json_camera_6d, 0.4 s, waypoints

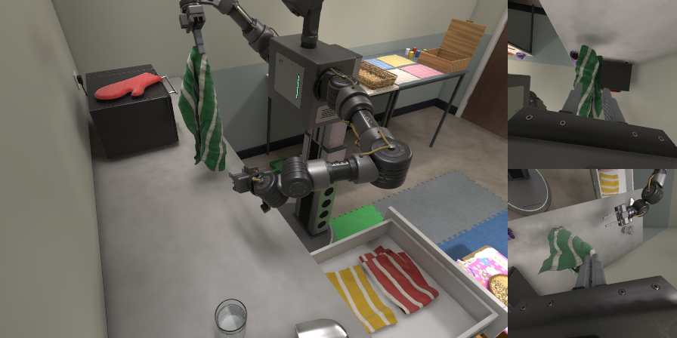R -172 -386 980, 20 96 18, 34 10 -93, 2. L -51 13 973, -47 -21 86, -88 20 -44, 36. Camera 1739, 0 -78 -63
{"right": {"position": [-0.172, -0.386, 0.980], "rotation": [0.918, -0.246, 0.310, 0.342, 0.100, -0.934], "gripper": 0.002}, "left": {"position": [-0.051, 0.013, 0.973], "rotation": [0.079, 0.957, 0.278, -0.877, 0.199, -0.438], "gripper": 0.036}}

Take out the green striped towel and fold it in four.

{"right": {"position": [-0.179, -0.407, 0.966], "rotation": [0.905, -0.264, 0.334, 0.386, 0.178, -0.905], "gripper": 0.000}, "left": {"position": [-0.060, 0.014, 1.008], "rotation": [0.152, 0.901, 0.407, -0.823, 0.343, -0.452], "gripper": 0.036}}
